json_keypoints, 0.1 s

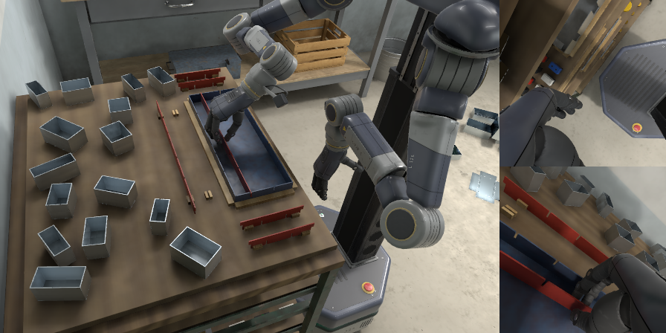R 431 -58 922, 12 -2 -99, 99 -2 12, 7, tips 14 36 124, 24 58 125, 6 58 125, -10 43 56, -22 41 51. L 140 89 820, -60 23 -76, -75 15 64, 96, tips 15 12 123, 21 -106 124, 4 -106 125, -13 -107 122, -28 -104 102. Base. Camera 684 667 1576, -30 -65 -70, -93 36 6
{"right": {"points": [417.4, -56.1, 1041.3, 418.0, -57.8, 920.5, 444.9, -58.5, 923.7], "thumb": [14.3, 36.0, 124.2], "index": [23.6, 57.8, 125.4], "middle": [5.8, 58.3, 125.2], "ring": [-10.4, 42.9, 56.0], "little": [-22.1, 41.3, 51.0]}, "left": {"points": [212.5, 61.5, 911.7, 96.4, 97.5, 857.0, 183.9, 80.3, 782.9], "thumb": [15.1, 12.0, 123.1], "index": [21.1, -105.7, 124.2], "middle": [4.0, -106.2, 125.3], "ring": [-12.5, -106.9, 121.6], "little": [-28.1, -104.4, 102.2]}, "base": [0.0, 0.0, 0.000]}

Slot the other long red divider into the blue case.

{"right": {"points": [419.2, -55.7, 1060.7, 414.8, -57.3, 939.4, 451.9, -58.2, 943.8], "thumb": [14.3, 31.4, 124.1], "index": [23.5, 62.7, 125.4], "middle": [5.8, 63.3, 125.2], "ring": [-10.4, 41.9, 61.0], "little": [-21.1, 39.3, 56.0]}, "left": {"points": [212.4, 61.4, 911.8, 96.3, 97.4, 857.1, 183.8, 80.1, 783.0]}}
